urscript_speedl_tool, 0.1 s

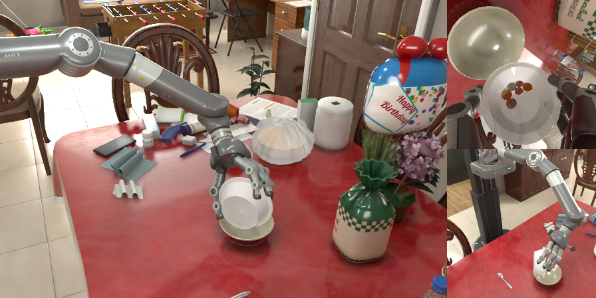R 60 689 905, 31 60 -74, 74 -64 -22, 142, tips 0 -85 176, 30 61 178, 0 81 179, -30 62 179. Camera 839, 1 51 86, 100 -1 0

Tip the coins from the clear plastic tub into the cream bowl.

speedl(in_tool([0.028, 0.002, -0.021, -0.33, -0.17, -0.38]), a=5)
rq_move(41)
set_thumb([0.000, 0.000, 0.000])
set_index([0.000, 0.000, 0.000])
set_middle([0.000, 0.000, 0.000])
set_ring([0.000, 0.000, 0.000])
